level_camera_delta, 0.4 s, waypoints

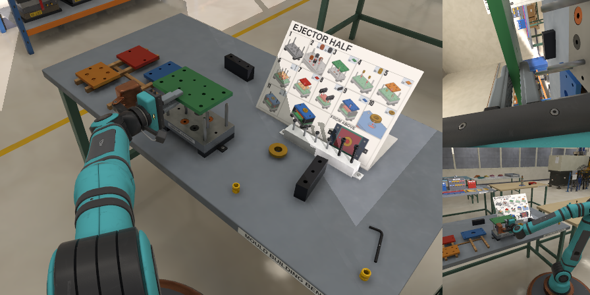R -118 630 869, 69 2 73, -1 100 -1, 12. Base. Camera 793, 0 69 72, 100 -1 0

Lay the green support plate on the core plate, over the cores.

R509517494501500499489 B500500500
